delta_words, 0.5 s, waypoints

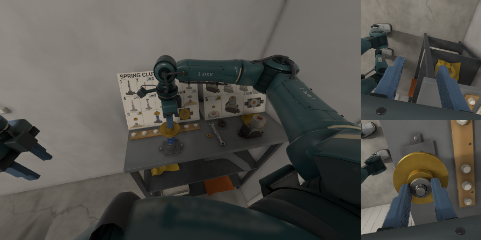R -44 333 347, -1 100 0, -21 0 98, 28. L -381 310 154, 0 100 -1, -20 1 98, 46. Base. Camera 506, 0 68 73, 100 0 0

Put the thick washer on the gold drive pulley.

R down 6 tipaway 0 open 15 L left 1 B499500500
